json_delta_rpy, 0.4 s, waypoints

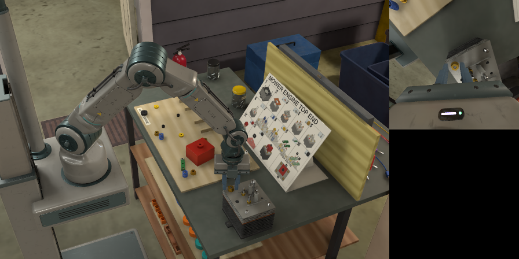R 486 -221 836, 0 0 -100, 92 -39 0, 28. Base. Camera -26 -1170 1926, 29 73 -62, 93 -38 0

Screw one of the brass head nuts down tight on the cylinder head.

{"arm": {"position": {"x": 0.1, "y": -0.3, "z": -0.1}, "rotation": {"roll": 0.0, "pitch": 0.0, "yaw": 58.2}}, "base": {"forward": -0.1, "left": 0.0, "turn_left": 0.0}}
